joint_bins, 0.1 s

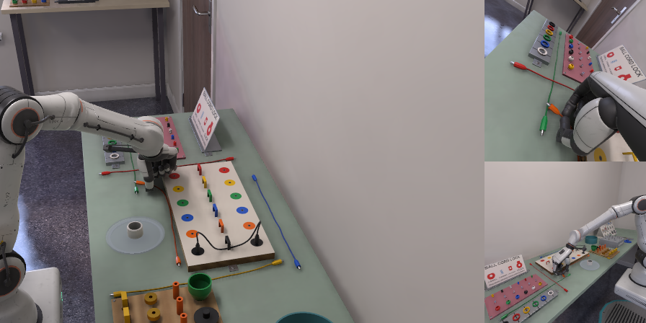R joints -36 13 111 34 37 -79, 470 414 -1, 0 0 -100, 30 95 0, 0, tips 24 56 155, 26 75 157, 9 61 105, -14 57 94, -30 56 84. Torso joints 333. Base. Camera 306 -1035 1002, 25 81 -53, 96 -28 4

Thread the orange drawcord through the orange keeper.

128 128 128 128 128 128 0 128 129 127 129 128 127 128 129 128 128 128 127 128 128 127 128 128 128 128
